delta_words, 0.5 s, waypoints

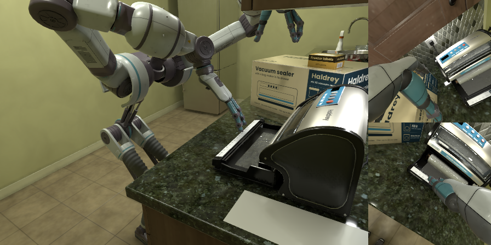R 86 352 895, -29 94 17, 81 33 -48, 31, tips 72 128 92, 38 177 119, 6 182 134. L 345 88 1004, 0 100 0, -83 0 56, 119, tips 21 14 152, 30 -130 154, 6 -130 154. Camera 452, -2 38 92, 100 6 0

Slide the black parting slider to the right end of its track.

R right 57 down 3 away 66 tipnear 1 ccw 12 tipright 4 open 2t500500501i500499500m500508493 L right 1 tipaway 0
